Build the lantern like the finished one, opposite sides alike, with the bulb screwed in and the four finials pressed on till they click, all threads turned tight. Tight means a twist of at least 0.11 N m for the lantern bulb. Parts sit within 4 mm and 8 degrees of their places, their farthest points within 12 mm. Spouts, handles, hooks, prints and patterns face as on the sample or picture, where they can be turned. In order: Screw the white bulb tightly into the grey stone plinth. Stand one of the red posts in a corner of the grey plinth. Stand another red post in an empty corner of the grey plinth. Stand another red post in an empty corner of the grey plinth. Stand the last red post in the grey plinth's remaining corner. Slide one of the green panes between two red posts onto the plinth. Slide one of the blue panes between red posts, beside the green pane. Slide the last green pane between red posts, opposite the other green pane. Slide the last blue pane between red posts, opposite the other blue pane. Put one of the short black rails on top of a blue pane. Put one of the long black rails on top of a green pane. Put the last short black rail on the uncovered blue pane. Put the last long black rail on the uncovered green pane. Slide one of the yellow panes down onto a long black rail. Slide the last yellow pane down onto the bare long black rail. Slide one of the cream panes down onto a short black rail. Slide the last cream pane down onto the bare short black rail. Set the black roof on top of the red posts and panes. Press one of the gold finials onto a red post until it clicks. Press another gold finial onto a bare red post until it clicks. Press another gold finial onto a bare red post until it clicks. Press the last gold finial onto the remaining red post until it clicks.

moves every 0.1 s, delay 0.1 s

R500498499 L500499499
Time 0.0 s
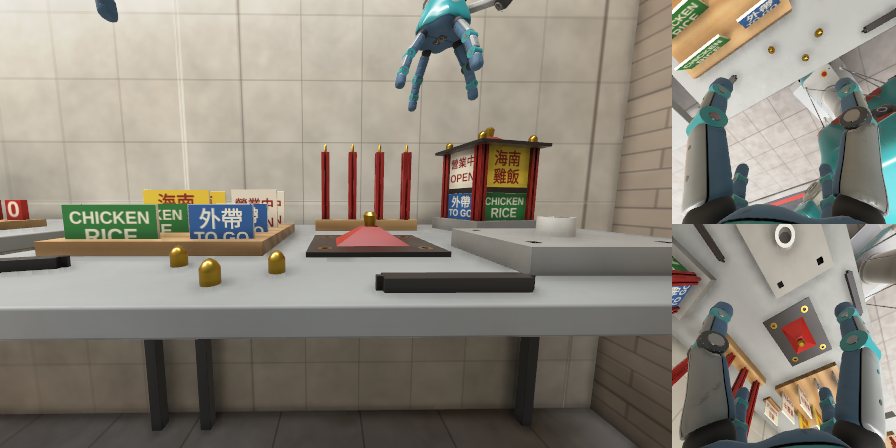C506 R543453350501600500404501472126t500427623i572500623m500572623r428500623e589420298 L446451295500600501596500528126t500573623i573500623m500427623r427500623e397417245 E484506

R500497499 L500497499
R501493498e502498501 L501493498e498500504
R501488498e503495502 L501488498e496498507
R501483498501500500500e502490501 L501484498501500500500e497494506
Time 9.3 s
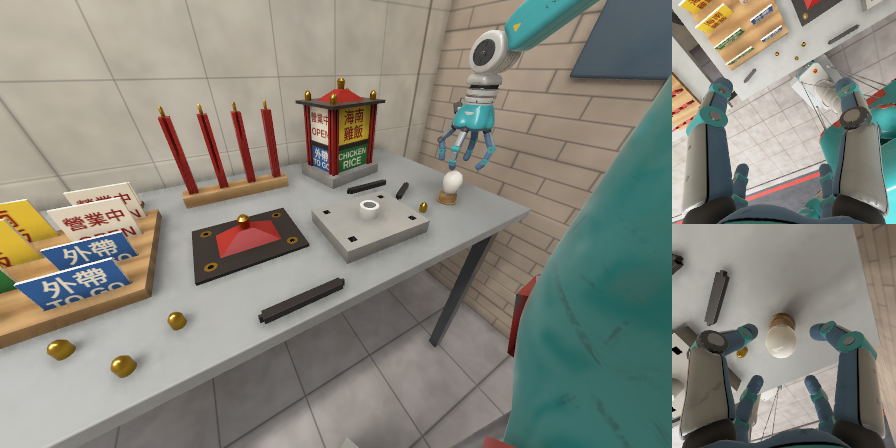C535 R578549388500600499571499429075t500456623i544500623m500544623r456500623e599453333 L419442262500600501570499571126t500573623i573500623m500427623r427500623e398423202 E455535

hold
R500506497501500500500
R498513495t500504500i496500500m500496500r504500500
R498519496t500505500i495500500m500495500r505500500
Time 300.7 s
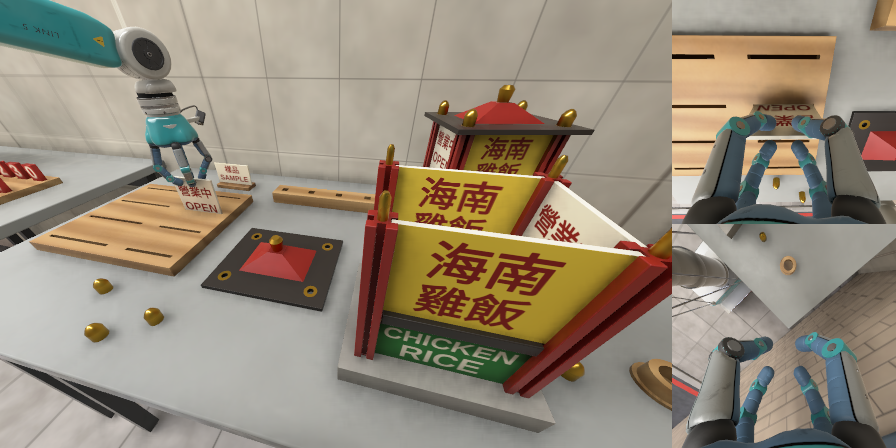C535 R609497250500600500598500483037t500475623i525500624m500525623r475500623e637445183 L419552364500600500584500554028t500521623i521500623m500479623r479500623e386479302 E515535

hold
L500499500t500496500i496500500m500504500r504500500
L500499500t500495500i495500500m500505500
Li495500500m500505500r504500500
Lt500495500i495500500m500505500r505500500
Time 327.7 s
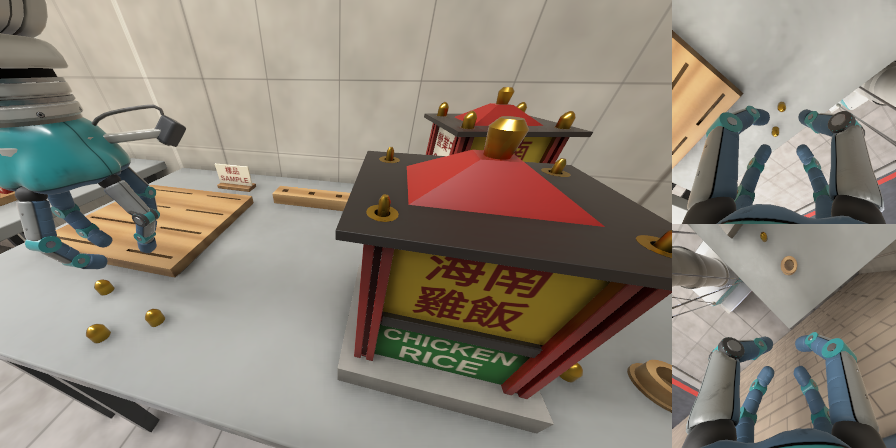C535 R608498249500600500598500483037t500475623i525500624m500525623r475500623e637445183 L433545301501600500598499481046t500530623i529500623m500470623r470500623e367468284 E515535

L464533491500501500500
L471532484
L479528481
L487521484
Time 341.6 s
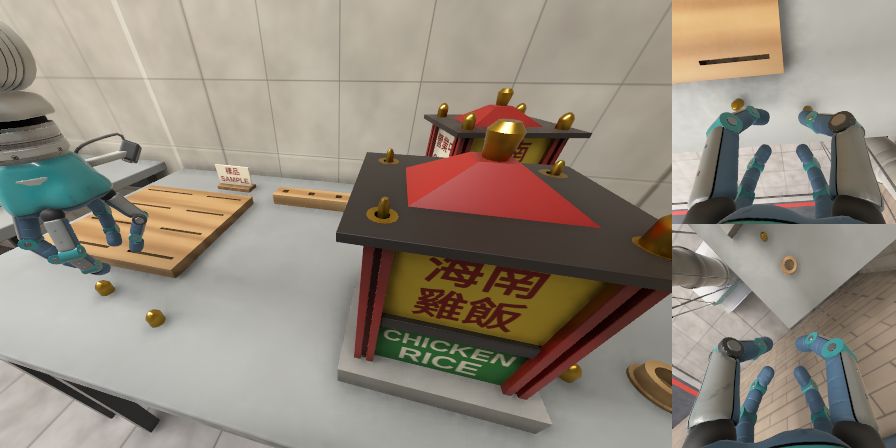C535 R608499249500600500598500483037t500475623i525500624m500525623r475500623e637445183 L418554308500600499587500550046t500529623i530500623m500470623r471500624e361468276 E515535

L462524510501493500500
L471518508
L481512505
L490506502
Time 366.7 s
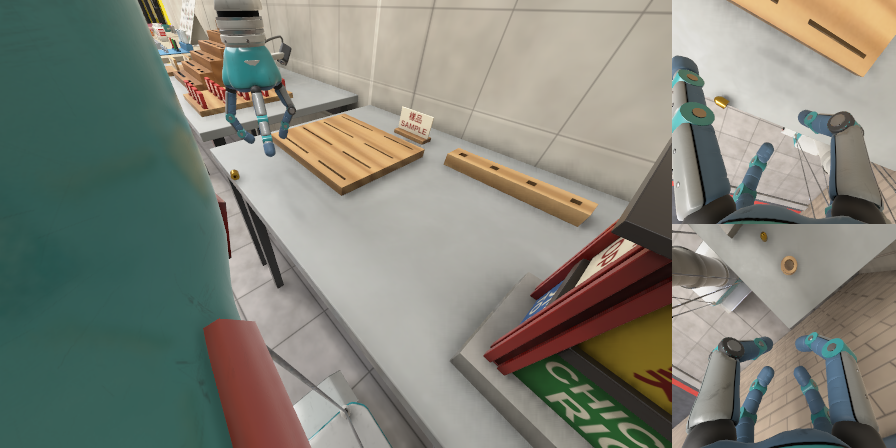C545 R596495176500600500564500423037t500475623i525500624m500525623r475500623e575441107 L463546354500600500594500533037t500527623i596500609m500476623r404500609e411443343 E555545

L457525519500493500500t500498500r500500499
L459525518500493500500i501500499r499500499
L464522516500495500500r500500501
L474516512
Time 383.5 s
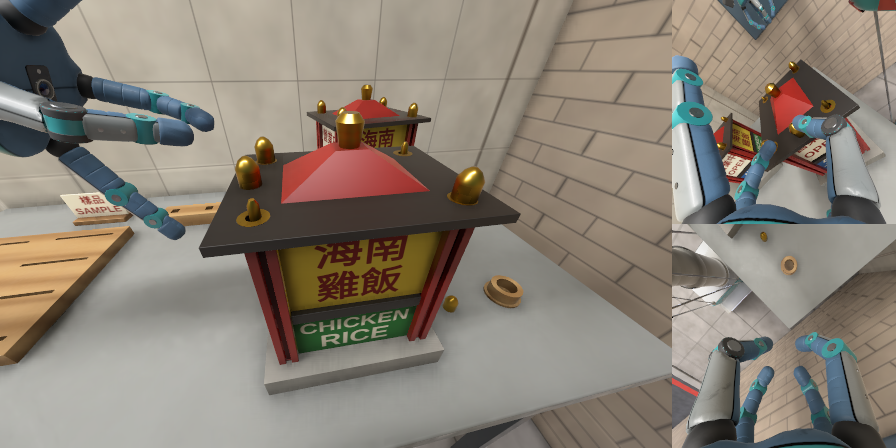C535 R591498290500600500597500523037t500475623i525500624m500525623r475500623e643445240 L471509294593531518519500402030t500522623i596500609m500478624r404500609e363488243 E492535

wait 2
Lt500501501
Lt500508503i497500503m500493502r503500502
Lt500524505i490500508m500476504r510500508
Lt500536503i482500512m500460502r518500512
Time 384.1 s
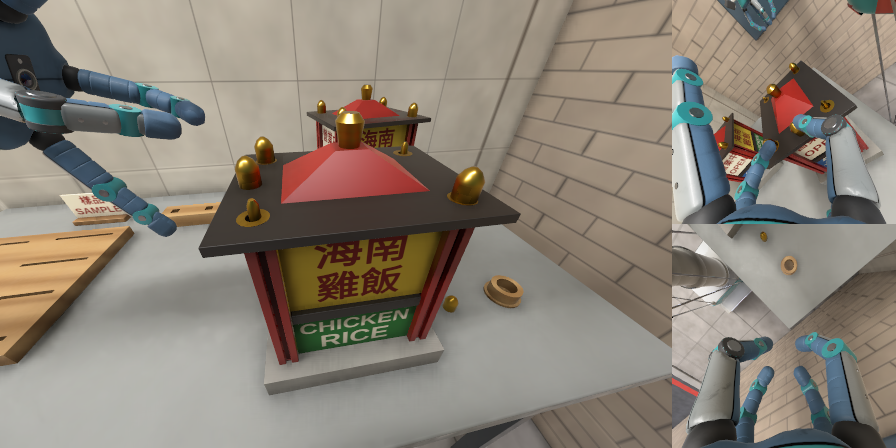C535 R591498290500600500597500523037t500475623i525500624m500525623r475500623e643445240 L471509294593531518519500402038t500526625i595500610m500475625r406500610e362487242 E492535

Lt500540498i480500512m500457498r520500512
Lt500529495i485500508m500469495
hold
hold
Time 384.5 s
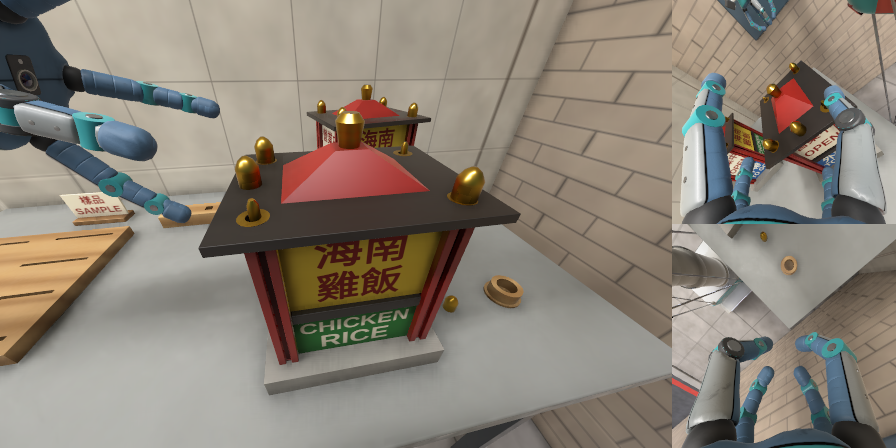C535 R591498290500600500597500523037t500475623i525500624m500525623r475500623e643445240 L471509294593531518519500402119t500566625i577500622m500434626r424500622e362487242 E492535

hold
Lt500501500m500499500
L500495500t500491500i492500500m500508500r508500500
L501488500t500487500i487500500m500513500r512500500
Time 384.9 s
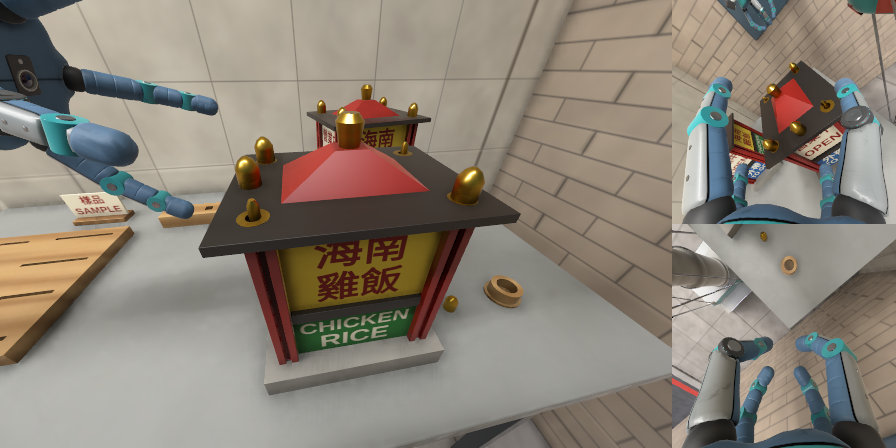C535 R591498290500600500597500523037t500475623i525500624m500525623r475500623e643445240 L471509294593531518519500402126t500572623i573500623m500427623r427500623e362487242 E492535

L503486500499499502500r511500500
L505491499496497507500t500492499i490500499m500511499r511500499
L505495499493494510500t500494500i489500500m500511500r511500500
L504497499492493512500t500495500i488500500m500512500r511500500e507447517
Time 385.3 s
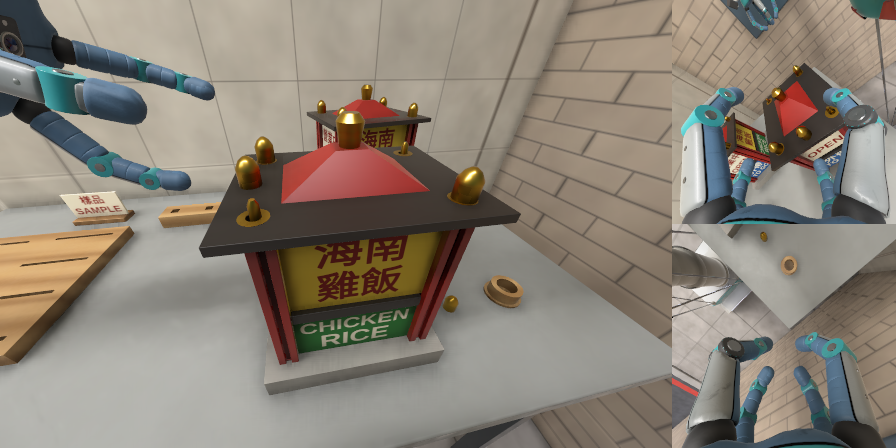C535 R591498290500600500597500523037t500475623i525500624m500525623r475500623e643445240 L472505294591538519522497402102t500558623i558500623m500443623r442500623e363474247 E492535

L503498499492492513500t500495500i488500500m500513500r512500500
L503498499491492514500t500494500i488500500m500512500r512500500
L503498500491492514500t500493500i488500500m500512500r512500500
L504499500491491514500t500492500i488500500m500512500r512500500
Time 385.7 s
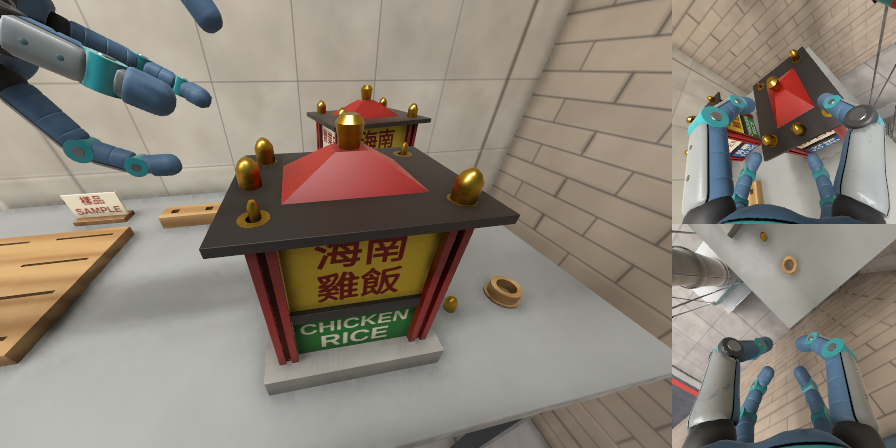C535 R591499290500600500597500523037t500475623i525500624m500525623r475500623e643445240 L473505294581554523533492406083t500552623i546500623m500456623r454500623e366458252 E492535

L504499500491491514500t500491500i488500500m500512500r512500500
L504499500491491513500t500491500i495500500m500505500r505500500
L504498500492492513500t500488500i495500500m500505500r505500500
L504499500492492514500t500488500i496500500r504500500
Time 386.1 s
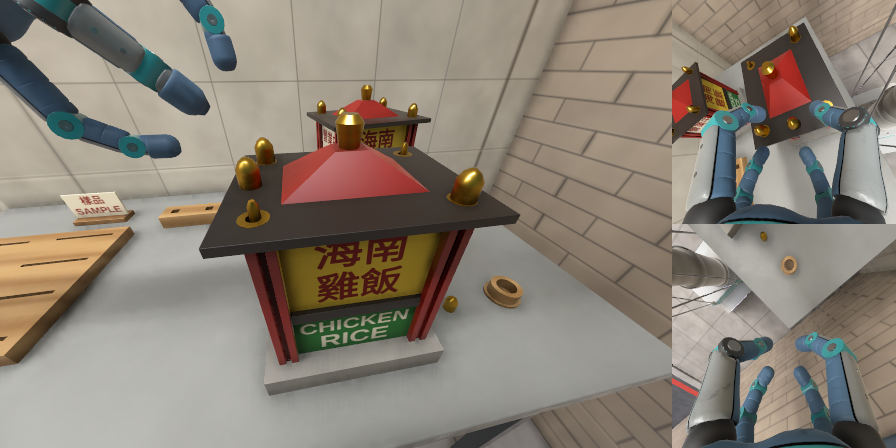C535 R591499290500600500597500523037t500475623i525500624m500525623r475500623e643445240 L475505295563574525548488413059t500540623i533500623m500468623r466500623e375448260 E492535

L505499500491492514500t500498500i494500499m500506499r506500499e526481518
L505499500491492514500t500498500i498500500m500501500r502500500
L505499501492492513500t500497499i496500499m500504499r504500499
L504499501492491513500t500491498i491500497m500509497r509500497
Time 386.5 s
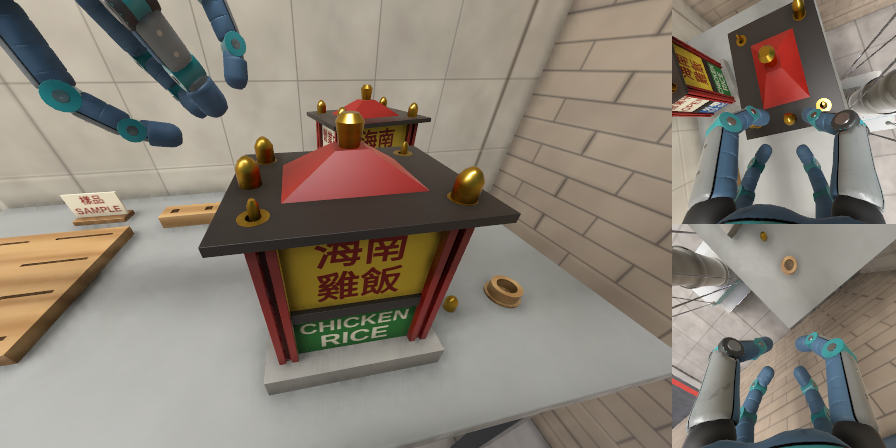C535 R591498290500600500597500523037t500475623i525500624m500525623r475500623e643445240 L476505295544588521561488422049t500534623i529500623m500472623r471500623e386440267 E492535

L504499501491491514500t500499500i499500500m500499500r501500500
L504499500491492514500t500500501i503500501m500496501r497500501
L504499500492492513500
L503499501492492513500
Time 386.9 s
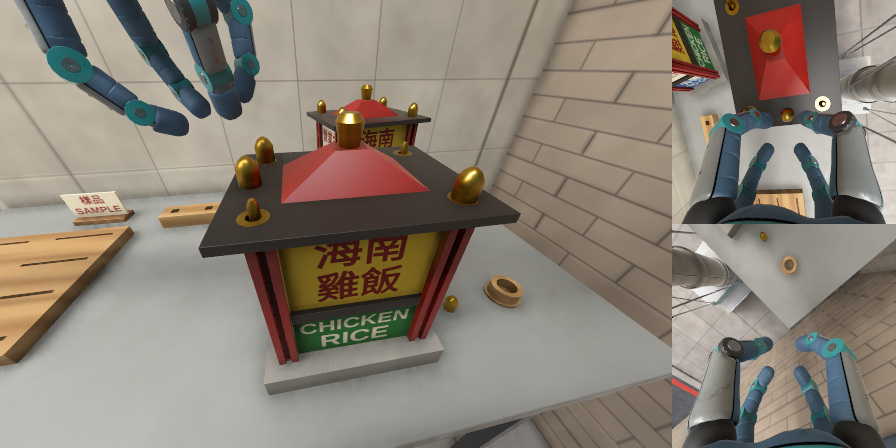C535 R591498290500600500597500523037t500475623i525500624m500525623r475500623e643445240 L478505295523596513573491432044t500530623i527500623m500472623r473500623e398435273 E492535

L503499501492492513500
L503499500493493512500
L504500500494494510500
L505501500496496506500
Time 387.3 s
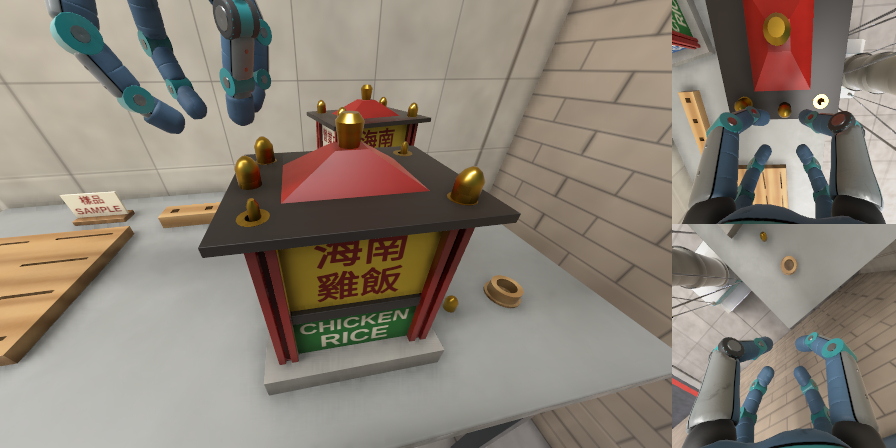C535 R591498290500600500597500523037t500475623i525500624m500525623r475500623e643445240 L478506295506600504580497440046t500530623i529500623m500471623r471500623e407434276 E492535

L506502501498498503500
hold
hold
hold
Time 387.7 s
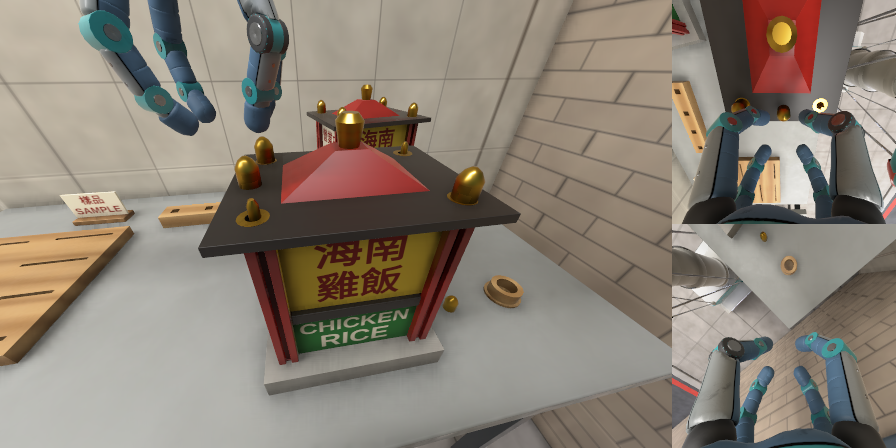C535 R591498290500600500597500523037t500475623i525500624m500525623r475500623e643445240 L480506296500600500583500444046t500530623i529500623m500470623r471500623e413434278 E492535

L501505499t500494500i495500500m500505500r505500500e503500501
L502512500
L503517500t500494500i495500500r505500500
L502519500t500498500i498500500m500501500r502500500
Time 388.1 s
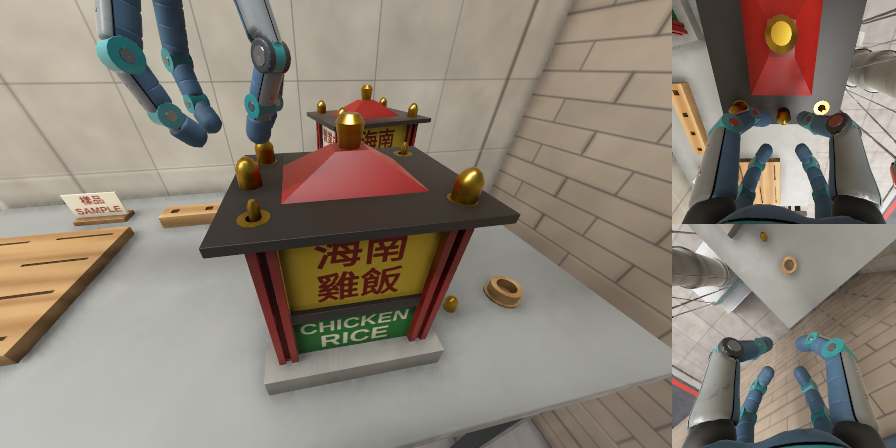C535 R591498290500600500597500522037t500475623i525500624m500525623r475500623e643445240 L481510296500600500582500443038t500525623i526500623m500474623r474500623e414436280 E492535

L501517499t500494498i492500498m500507498r508500498
L500513499t500499500i498500500m500502500r502500500
L500507499t500496498i495500498m500505498r505500498
Lt500502501i502500501m500499501r498500501
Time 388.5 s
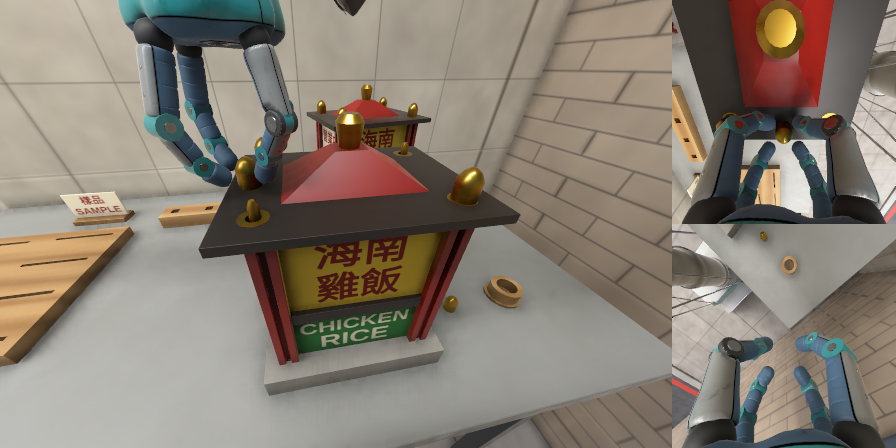C535 R591498290500600500597500523037t500475623i525500624m500525623r475500623e643445240 L481518296500600500583500444030t500521623i521500622m500478622r479500622e415439281 E492535

hold
Lt500498501i498500501m500501501r502500501
Lt500495500i496500500m500504500r504500500
Li495500500r505500500
Lt500495500i495500500m500504500r505500500
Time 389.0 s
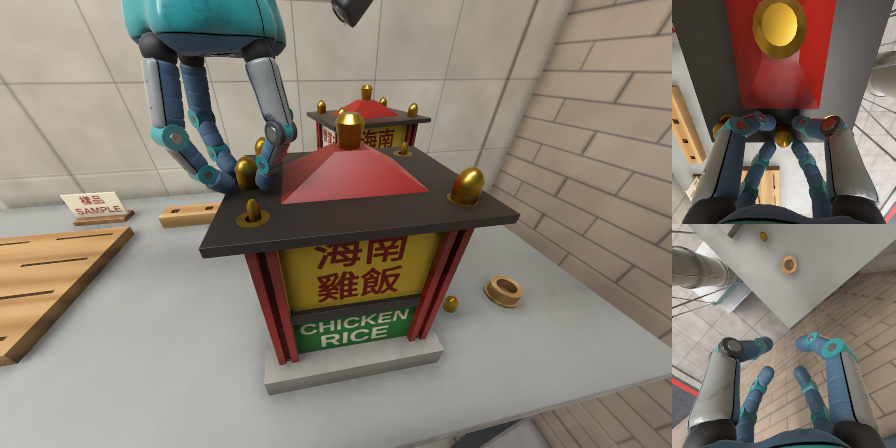C535 R591498290500600500597500523037t500475623i525500624m500525623r475500623e643445240 L481518296500600500583500443025t500518623i519500623m500480623r481500623e415439281 E492535

Lt500495500i495500500m500504500r505500500
Lt500495500i495500500m500504500r505500500
Lt500495500i495500500m500504500r505500500
Lt500499500i499500500m500505500r503500500
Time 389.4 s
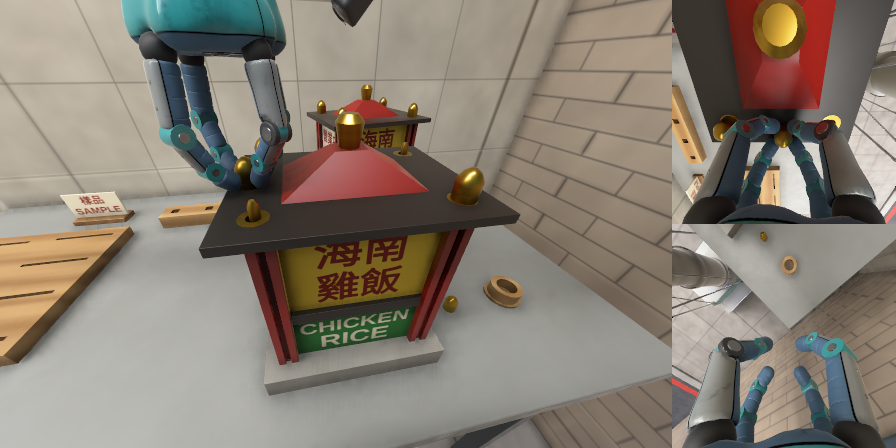C535 R591498290500600500597500523037t500475623i525500624m500525623r475500623e643445240 L481518296500600500583500444016t500513623i515500624m500484623r485500624e415439281 E492535

Lt500497498i495500497m500504498r505500497
Lt500491495i487500493m500512494r513500493
Lt500486492i479500488m500518489r520500488
Lt500485491i479500487m500520488r521500487
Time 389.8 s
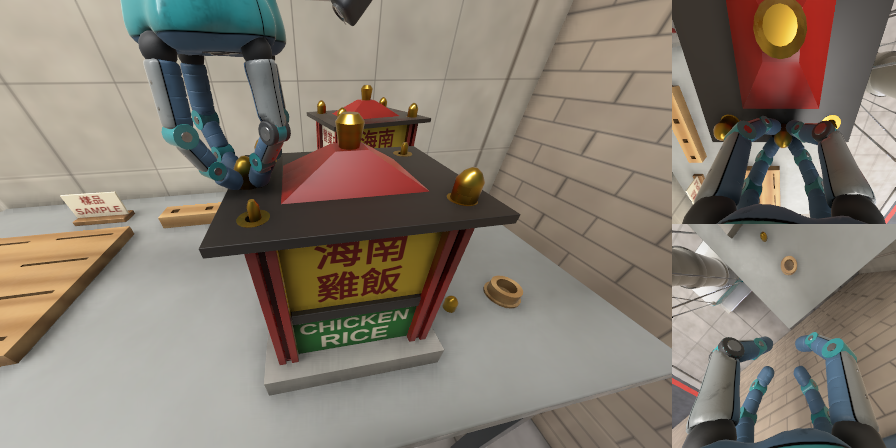C535 R591498290500600500597500523037t500475623i525500624m500525623r475500623e643445240 L481518296500600500583500444013t500512623i513500623m500485623r487500623e415439281 E492535

Lt500486492
Lm500519489
Li480500488
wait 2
L500493500
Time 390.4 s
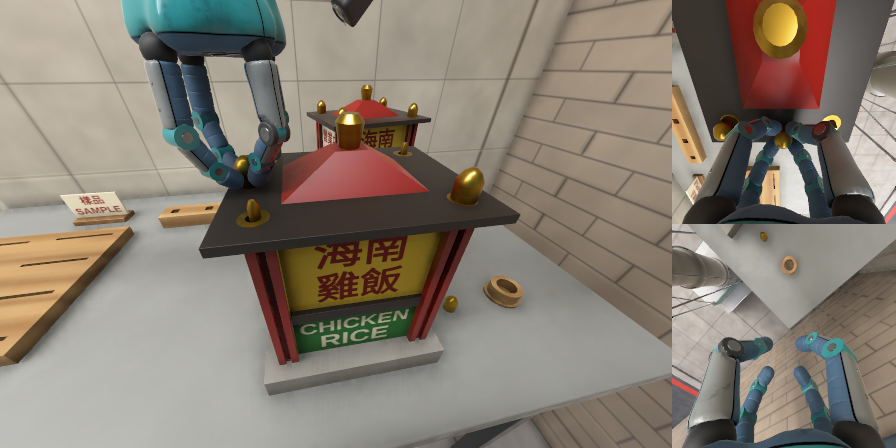C535 R591498290500600500597500523037t500475623i525500624m500525623r475500623e643445240 L481518296500600500583500444012t500511623i513500623m500486622r487500623e415439281 E492535

L500487498
L502481491
L504478482
L507480475500501500500
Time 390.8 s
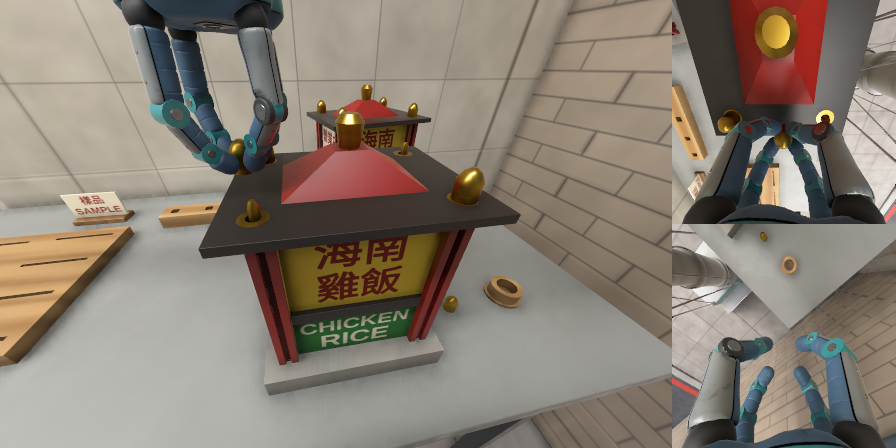C535 R591498290500600500597500523037t500475623i525500624m500525623r475500623e643445240 L482513294500600500583500444012t500511623i513500623m500486622r487500623e414436280 E492535

L507484473e506484493
L506490477
L504495484
L502499492
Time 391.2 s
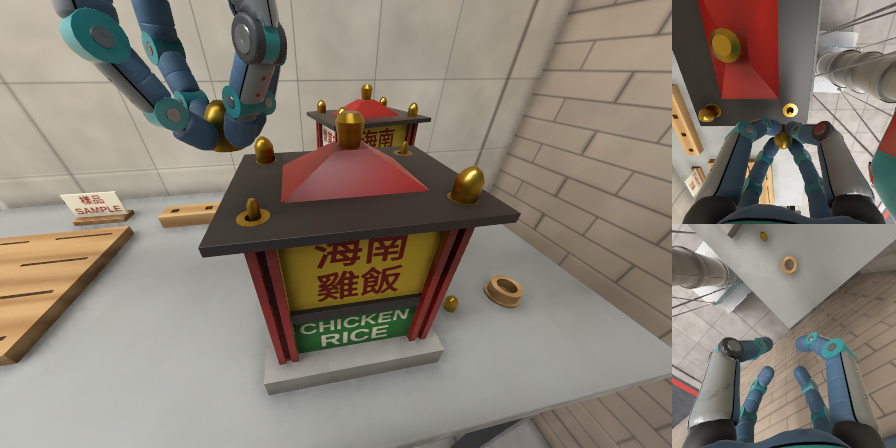C535 R591498290500600500597500523037t500475623i525500624m500525623r475500623e643445240 L485506283500600500582500443012t500511623i513500623m500486622r487500623e416430277 E492535

hold
L500499499
hold
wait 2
L501505501
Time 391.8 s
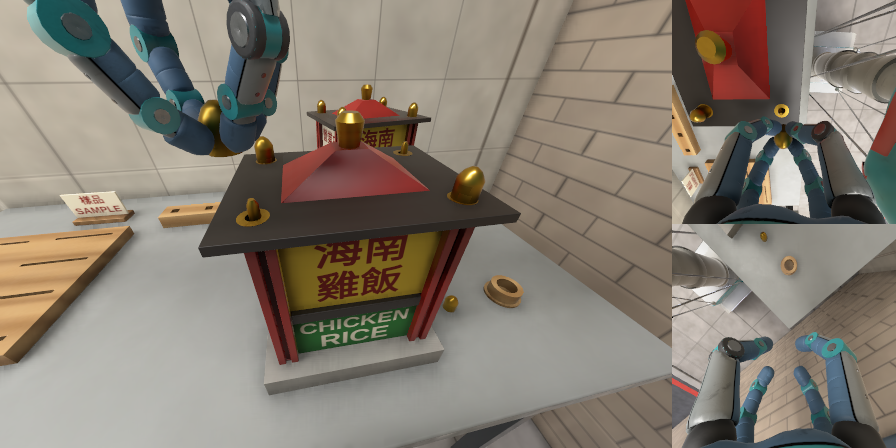C535 R591498290500600500597500523037t500475623i525500624m500525623r475500623e643445240 L485506282500600500582500443012t500511623i513500623m500486622r487500623e417430277 E492535

L502510501500500499500
L503513501500500498500
L502512501
L501509500
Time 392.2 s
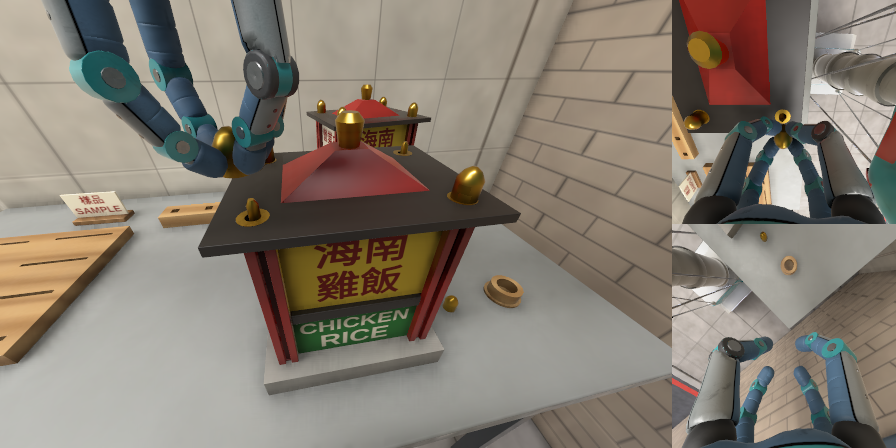C535 R591498290500600500597500523037t500475623i525500624m500525623r475500623e643445240 L486511283502600500582498443012t500511623i513500623m500486622r487500623e417433279 E492535

L501507499
L500506499
L500506500
hold
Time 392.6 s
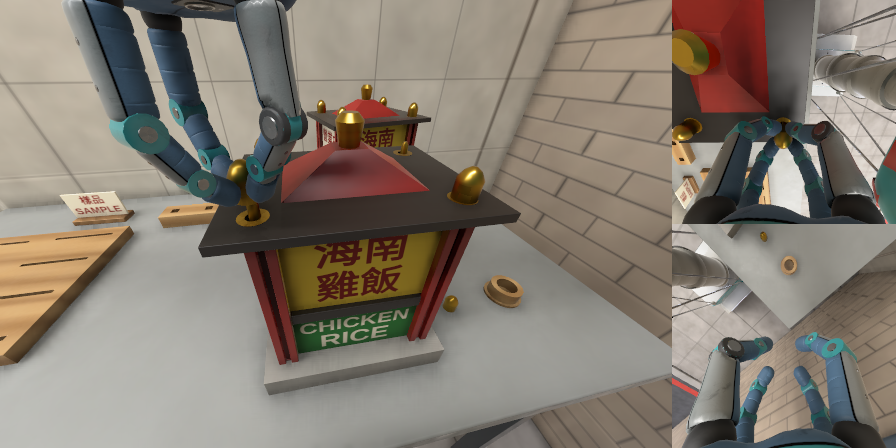C535 R591498290500600500597500523037t500475623i525500624m500525623r475500623e643445240 L486515283502600500582498443012t500511623i513500623m500486622r487500623e418435280 E492535

hold
hold
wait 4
Lt500480487i472500480m500528480r529500479
Lt500476482i466500472m500533473r534500472
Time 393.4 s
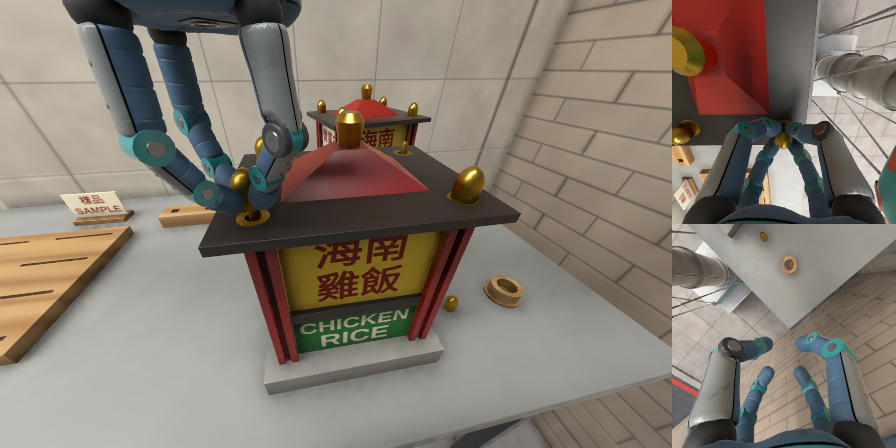C535 R591498290500600500597500523037t500475623i525500624m500525623r475500623e643445240 L486516283502600500582498443012t500511622i513500623m500486622r488500623e418435280 E492535

hold
Lm500533473r534500472
hold
hold
L500501499
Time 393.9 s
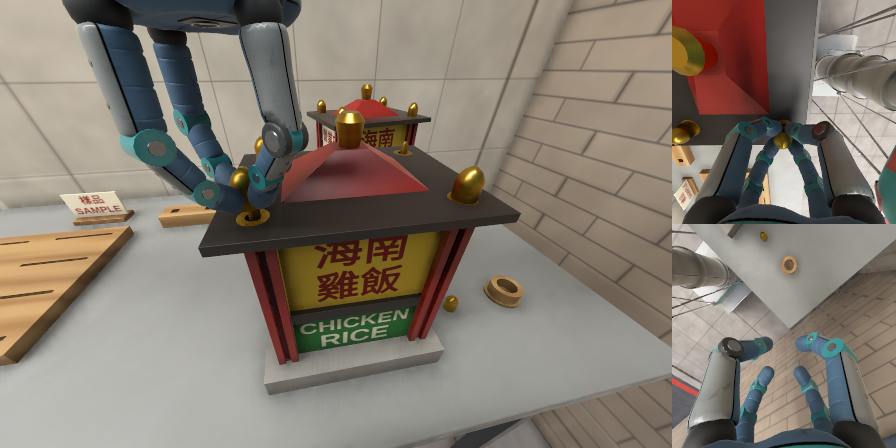C535 R591498290500600500597500523037t500475623i525500624m500525623r475500623e643445240 L486516283502600500582498443011t500511622i512500622m500486622r488500622e418435280 E492535

L500504499
L500506499
L500506499
L500506499
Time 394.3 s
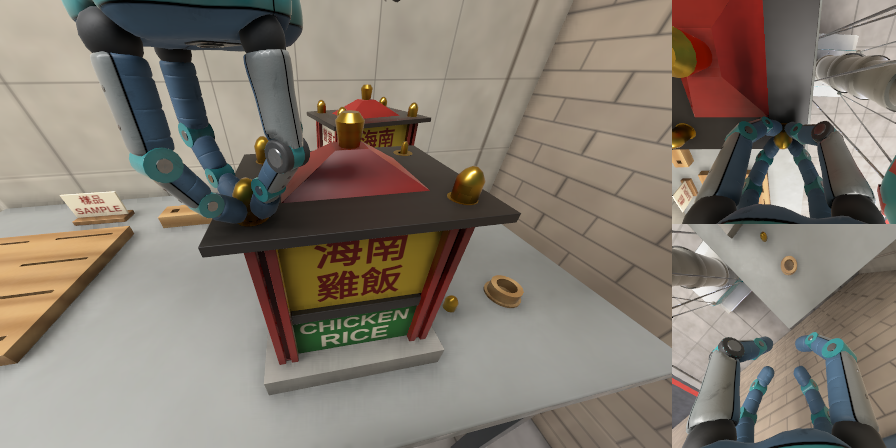C535 R591498290500600500597500523037t500475623i525500624m500525623r475500623e643445240 L486518283502600500582498443011t500511622i512500622m500486622r488500622e419436281 E492535

L500508499
L499511499
L499512499499500500500
L499512499
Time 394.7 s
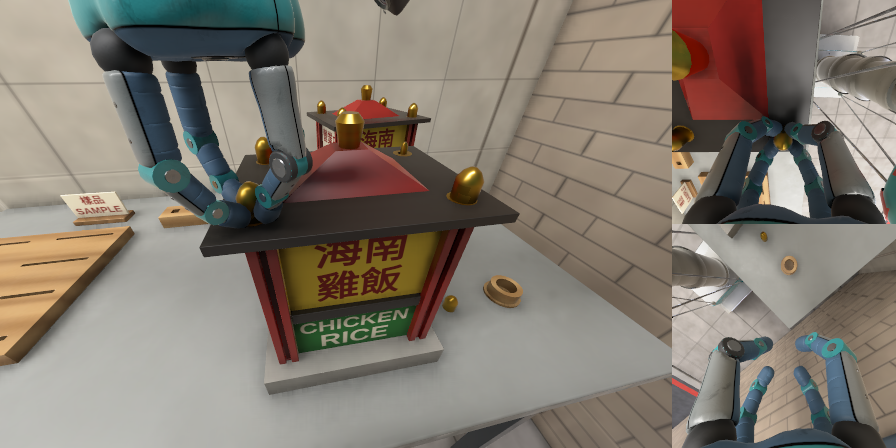C535 R591498290500600500597500523037t500475623i525500624m500525623r475500623e643445240 L487519284503600501582498443011t500511622i512500622m500487621r488500622e418437282 E492535

L499511499499500500500
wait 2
L499508499
L499504499
L499501499
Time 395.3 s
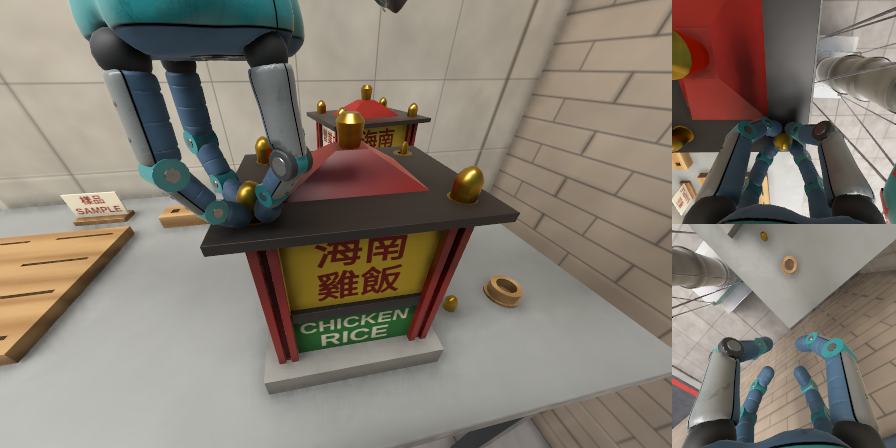C535 R591498290500600500597500523037t500475623i525500624m500525623r475500623e643445240 L486518283503600500582498443011t500511622i512500622m500487621r488500622e418437281 E492535

L499498499t500481488i473500481m500526483r527500481
Lt500493497i489500495m500510496r510500495
Lt500501500i501500500m500499500r499500500
Lt500502500i502500500m500498500r498500500
L500499499t500503499i502500499m500498499r498500499
Lt500503499i503500499m500497499r497500499
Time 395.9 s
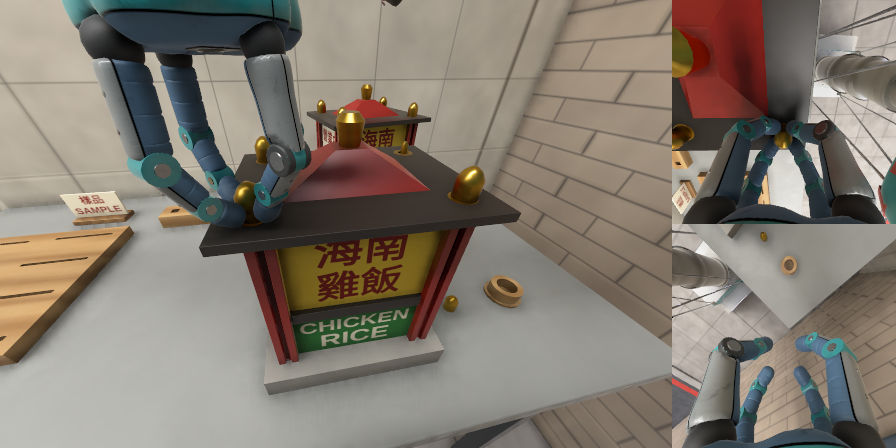C535 R591498290500600500597500523037t500475623i525500624m500525623r475500623e643445240 L486518283503600500582498443016t500514622i515500623m500484622r485500622e418436281 E492535

Lt500512500i511500500m500488500r488500500
Lt500511501i511500501m500489501r489500501
Lm500493501
Lm500498501
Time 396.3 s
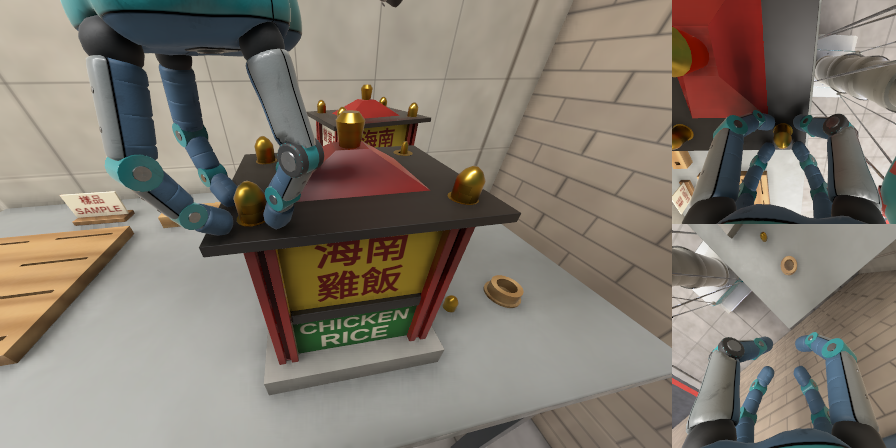C535 R591498290500600500597500523037t500475623i525500624m500525623r475500623e643445240 L486518283503600500582498443037t500525623i525500623m500474622r475500623e418436281 E492535

hold
hold
R496505501t500495500i504500500m500505500r495500500 L500491499
R490512503 L497483499
R484521505500502500500 L486481497500496500500e485486490
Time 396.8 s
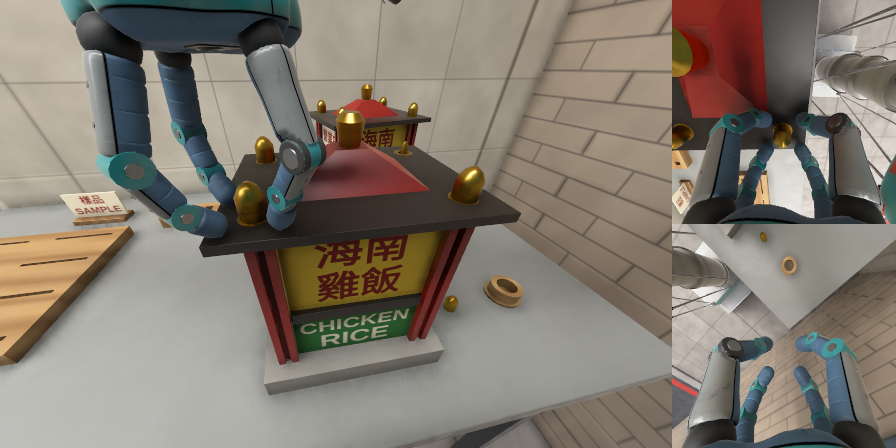C535 R590500290500600500597500522041t500473623i527500624m500527623r473500623e643445242 L486516283503600500582498443038t500526623i526500623m500474623r474500623e417435280 E492535

R478529507499504501500 L474482494500491500500
R474535508499505502500 L464484491500486501500
R472538509499506502500 L458487489499483501500
R472539509499507502500 L453488488499483501500
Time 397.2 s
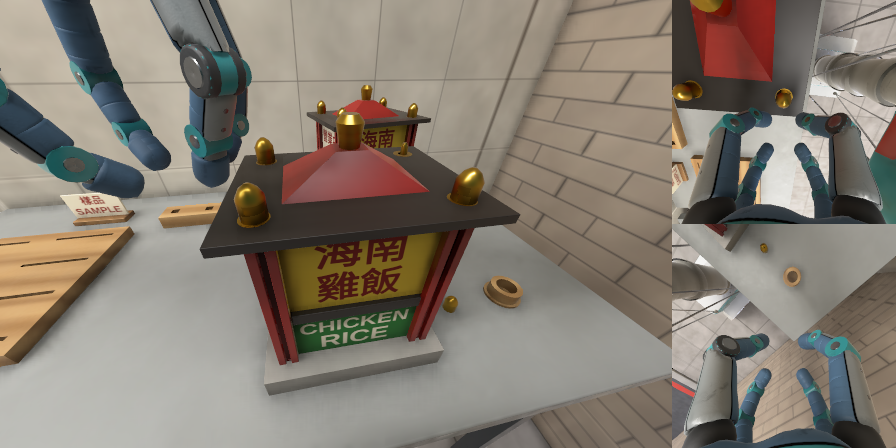C535 R580514294498600498599502517046t500470623i529500624m500530623r470500623e639445257 L474509280502600500590498456038t500526623i526500623m500474623r474500623e403429272 E492535

R471540510500506502500 L451489488500484501500e453493466
R471540509500505502500e479512543 L453491488500485501500e457495464
R472539509499505502500e477514542 L456492489499484501500e460499463
R472539509499505502500 L459493490499483501500
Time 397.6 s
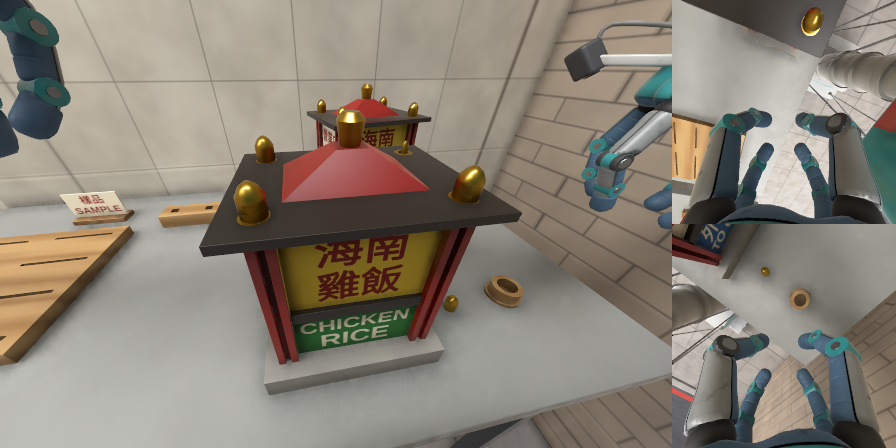C535 R568531298496600497600505508047t500470623i529500624m500530623r470500623e630449276 L453505275502600500598498479038t500526623i526500623m500474623r474500623e384427257 E492535

R472540509500506502500 L460493490500482501500
R472539509500507502500 L459493490500482501500
R472538509499507502500 L456494489500482501500
R474536509499506502500 L454494489500482500500
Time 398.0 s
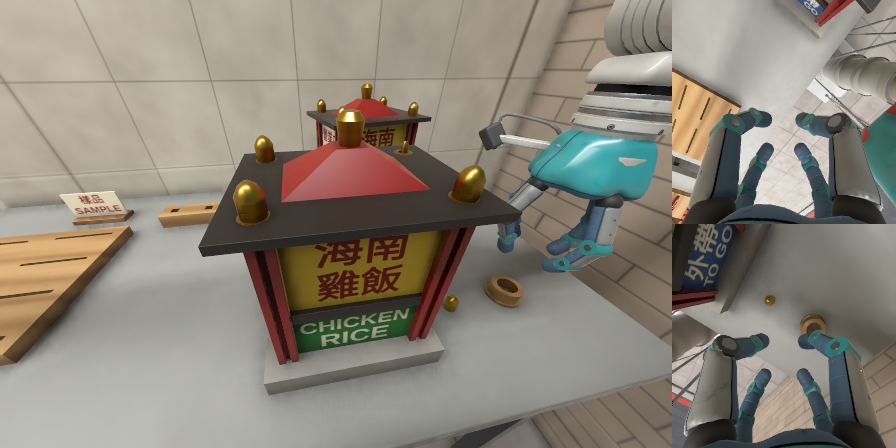C535 R555549302493600496600507498047t500470623i529500624m500530623r470500623e619461291 L435502271501600500600499506038t500526623i526500623m500474623r474500623e369431238 E492535

R477533508500504502500e475525520 L453494489500482500500
R483525505 L454494489500482501500
R489516503 L457494489500482501500
R495507501 L463495491500482501500
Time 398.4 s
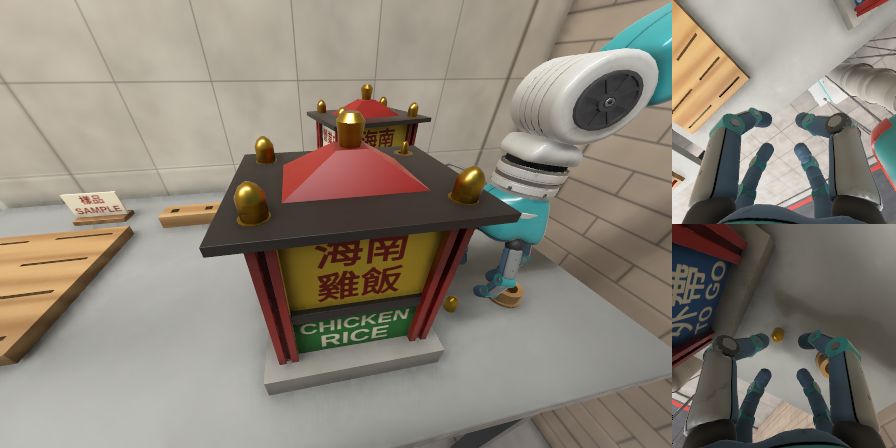C535 R547562305491599495599509493047t500470623i529500624m500530623r470500623e612468297 L417500267501600500596499529038t500526623i526500623m500474623r474500623e361437220 E492535

R499501500 L469495493499482501500
L471496494499485501500
L471496493500490501500
L475497494500495501500
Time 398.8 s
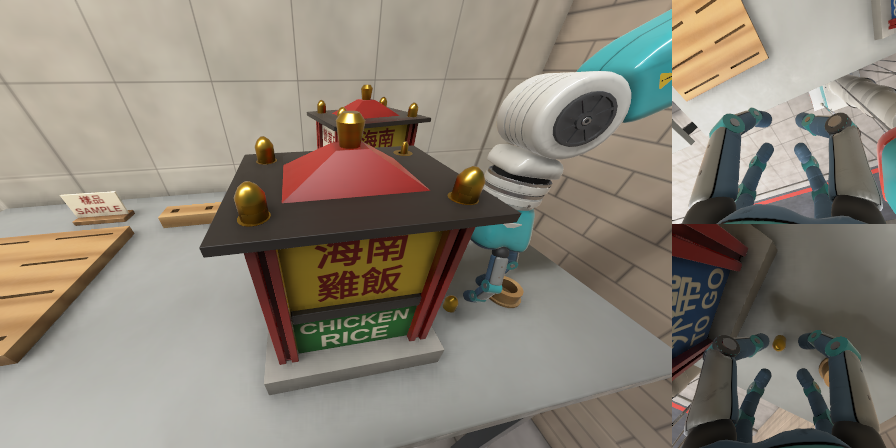C535 R546564305491599496599509494047t500470623i529500624m500530623r470500623e610470297 L400499263501600500584500554038t500526623i526500623m500474623r474500623e359445202 E492535

L481498495
L489499498
L496499499
hold
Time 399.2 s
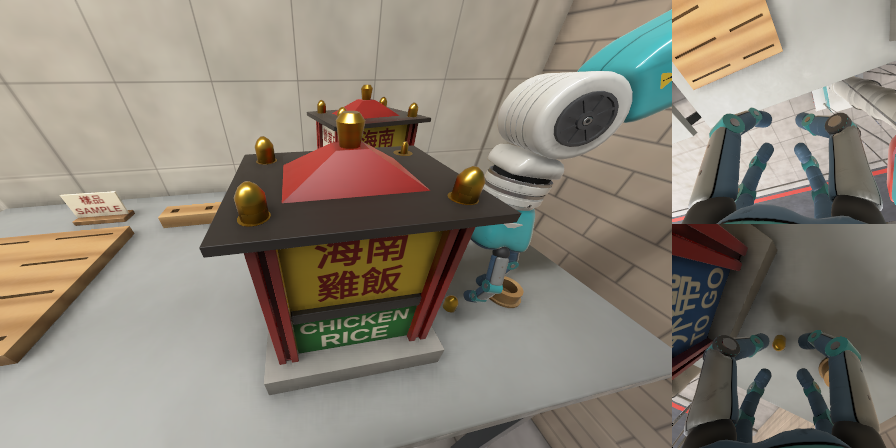C535 R546564305491599496599509494047t500470623i529500624m500530623r470500623e610470297 L393498261500600500582500557038t500526623i526500623m500474623r474500623e359446198 E492535

hold
R499504497
R498511495t500505500i495500500m500495500r504500500
R498518494i494500500m500494500r505500500
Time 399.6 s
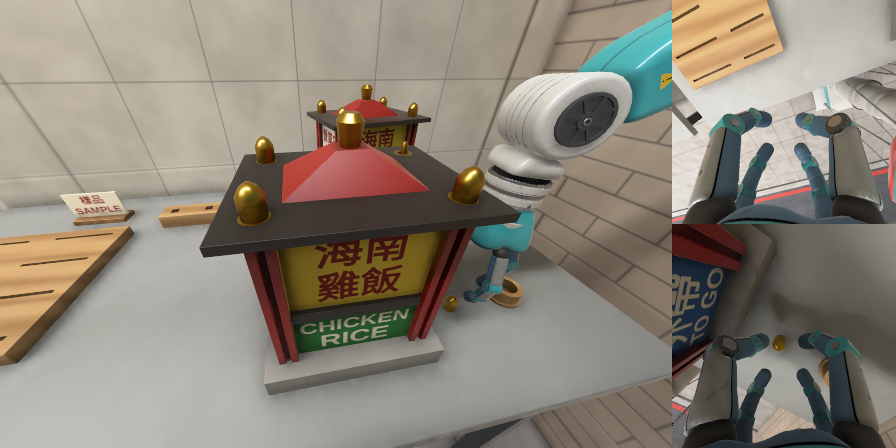C535 R545565304491599496599509494046t500470623i529500624m500530623r470500623e610472298 L393498261500600500582500557038t500526623i526500623m500474623r474500623e359446198 E492535

R498521494t500506500i494500500r505500500
R498519495t500501499i498500499m500498499r501500499
R498514497t500506498i492500497m500492497r507500498
R499507499t500502500i499500500m500498500r503500500
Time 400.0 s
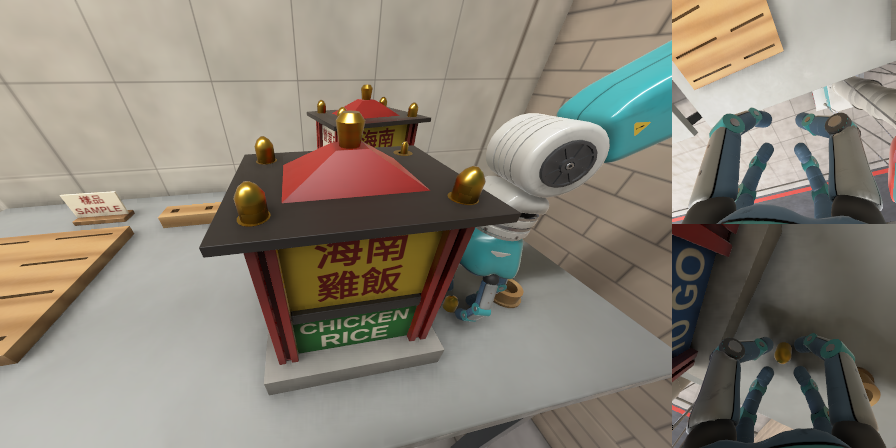C535 R544574302491599495599509494035t500476623i523500623m500524623r475500623e608478298 L393498261500600500582500557038t500526623i526500623m500474623r474500623e359446198 E492535

Rt500504499i494500498m500494498r506500498
R500499500t500508497i488500495m500488495r512500495
Rt500503501i498500501m500498501r502500501
Ri500500502m500500502r500500502
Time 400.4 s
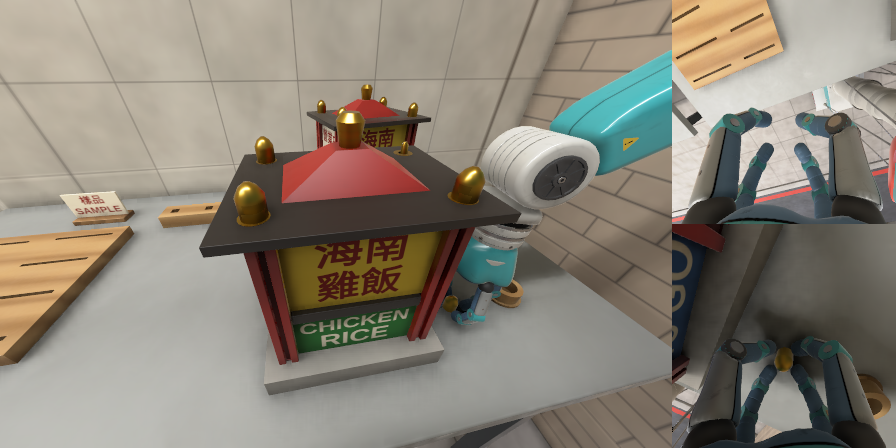C535 R544575302491599496599509494019t500483621i515500620m500515620r484500620e607479298 L393498261500600500582500557038t500526623i526500623m500474623r474500623e359446198 E492535

Rt500500502i506500503m500502503r493500503
Rt500504500m500498501
Rt500505500m500497501
Rt500505500m500496500
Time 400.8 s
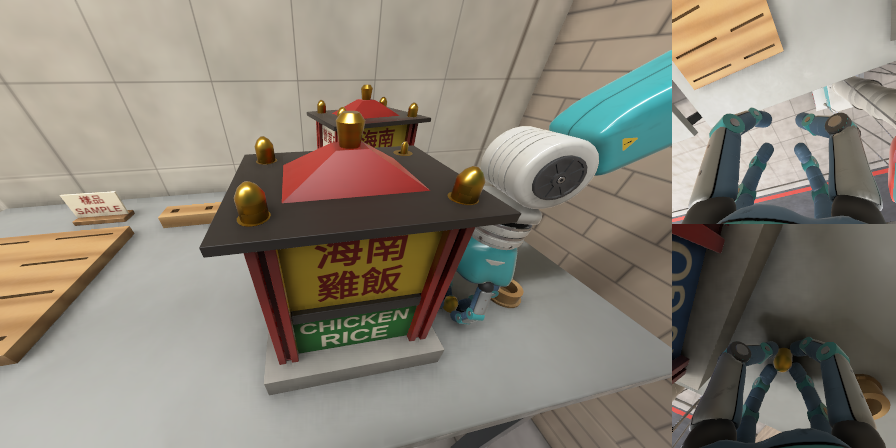C535 R544575302491599496599509494019t500484623i519500623m500516623r478500623e607479299 L393498261500600500582500557038t500526623i526500623m500474623r474500623e359446198 E492535

Rt500499500m500498500
Rt500505497i492500497m500493496r508500497
Rt500510494i484500493m500485492r516500493
Rt500515492i479500489m500480488r521500490
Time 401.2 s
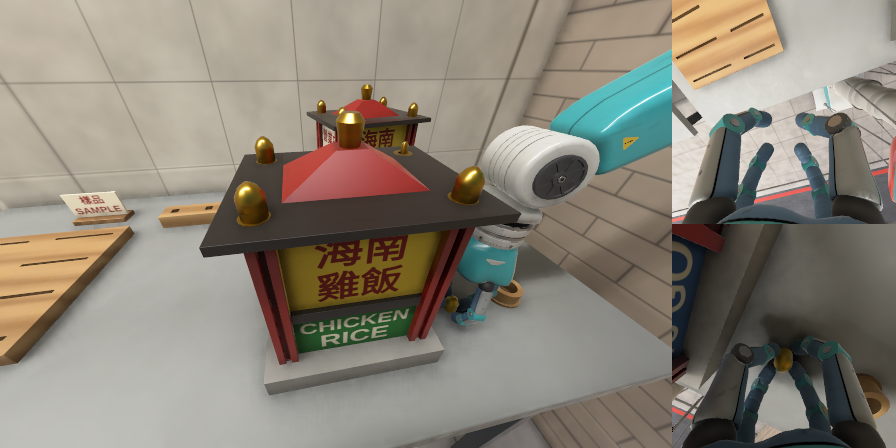C535 R544575302491599496599509494015t500486623i517500622m500514622r481500622e607479298 L393498261500600500582500557038t500526623i526500623m500474623r474500623e359446198 E492535

Ri485500491
Ri487500492r512500494
Ri487500493
hold
